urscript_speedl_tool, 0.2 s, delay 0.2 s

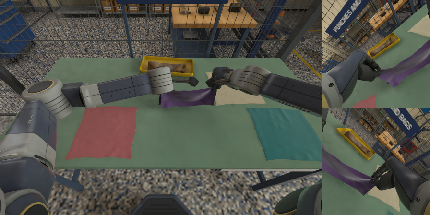R 230 446 465, -1 97 24, -8 -24 97, 0, tips 16 36 125, 21 50 125, 6 48 126, -12 47 121, -28 49 109. L 16 443 463, -1 97 24, -5 24 -97, 0, tips 15 -38 125, 20 -52 126, 2 -48 126, -12 -46 122, -28 -49 109. Base. Head 0 52. Camera 1450, 0 79 61, 100 0 0

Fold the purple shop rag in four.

speedl(in_tool([-0.015, 0.084, 0.009, -0.13, -0.01, 0.02]), a=5) # right
rq_move(254) # right
set_thumb([0.000, 0.000, 0.000]) # right
set_index([0.000, 0.000, 0.000]) # right
set_middle([0.000, 0.000, 0.000]) # right
set_ring([0.000, 0.000, 0.000]) # right
set_little([0.000, 0.000, 0.000]) # right
speedl(in_tool([0.002, -0.090, 0.010, 0.13, -0.01, 0.02]), a=5) # left
rq_move(255) # left
set_thumb([0.000, 0.000, 0.000]) # left
set_index([0.000, 0.000, 0.000]) # left
set_middle([0.000, 0.000, 0.000]) # left
set_ring([0.000, 0.000, 0.000]) # left
set_little([0.000, 0.000, 0.000]) # left
set_base([0.000, 0.000, 0.00])
set_head([0.00, 0.00])
